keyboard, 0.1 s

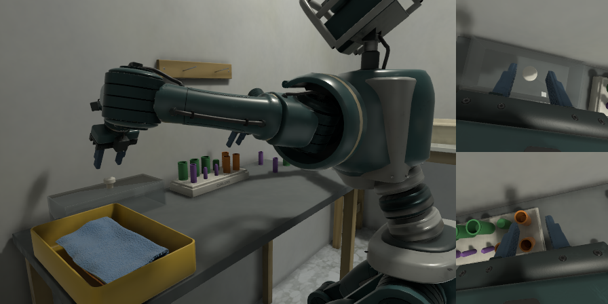R 19 205 1196, -41 82 39, 68 -1 74, 45. L -336 187 831, -42 82 39, 68 0 73, 50. Base. Camera 345, 0 20 98, 100 2 0

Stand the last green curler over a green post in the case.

R> d10 w6
